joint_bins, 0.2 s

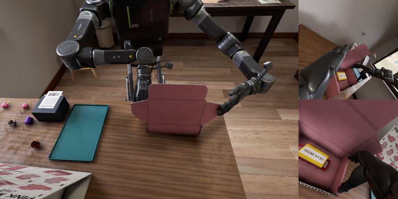R joints 80 19 -89 104 39 -94 97, 489 -15 870, 1 1 -100, 98 -22 1, 95, tips 14 -8 124, 21 101 126, 4 101 126, -12 102 122, -27 98 106. L joints 39 46 -26 63 141 -78 -1, 508 266 962, -37 -93 0, -93 37 0, 30, tips 56 -104 75, 27 -143 97, 5 -153 102, -17 -146 96, -40 -123 85. Torso joints 267. Base. Camera 977 -29 1454, -67 3 -74, 9 100 -4

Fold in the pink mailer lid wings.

128 128 128 128 128 128 128 248 128 128 128 128 129 128 128 129 128 128 128 128 128 128 128 107 140 131 161 137 146 129 78 128 128 128 128 128 128 128 128 128 128 128 128 128 128 128 128 128 128 128
